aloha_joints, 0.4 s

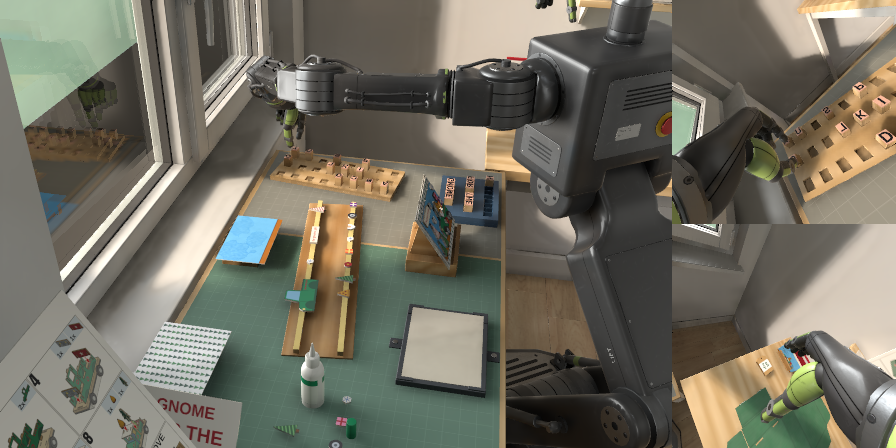R joints 105 53 -70 117 -101 97 -119, 448 -203 363, 0 0 -100, 100 0 0, 96, tips 15 -12 123, 21 106 124, 4 106 125, -13 107 122, -28 104 102. L joints 85 56 -102 58 129 -51 -60, 579 403 87, 0 0 -100, -70 71 0, 16, tips 15 -25 124, 16 -69 126, 6 -43 74, -10 -40 66, -22 -39 60. Torso joints 339. Base. Camera -885 923 853, 77 -33 -55, -39 -92 1
[1.487, 0.985, -1.783, 1.012, 2.255, -0.896, -1.048, 0.17, 0.015, -0.025, 0.124, 0.016, -0.069, 0.126, 0.006, -0.043, 0.074, -0.010, -0.040, 0.066, -0.022, -0.039, 0.060, 1.832, 0.934, -1.224, 2.045, -1.757, 1.701, -2.081, 1.00, 0.015, -0.012, 0.123, 0.021, 0.106, 0.124, 0.004, 0.106, 0.125, -0.013, 0.107, 0.122, -0.028, 0.104, 0.102, 0.339, 0.000, 0.000, 0.000]

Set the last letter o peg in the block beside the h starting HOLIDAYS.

[1.401, 0.931, -1.746, 0.884, 2.283, -0.871, -1.100, 0.17, 0.015, -0.025, 0.124, 0.015, -0.069, 0.126, 0.006, -0.043, 0.074, -0.010, -0.040, 0.066, -0.021, -0.039, 0.059, 1.833, 0.934, -1.223, 2.047, -1.756, 1.702, -2.080, 1.00, 0.015, -0.012, 0.123, 0.021, 0.106, 0.124, 0.004, 0.106, 0.125, -0.013, 0.107, 0.122, -0.028, 0.104, 0.102, 0.339, 0.000, 0.000, 0.000]
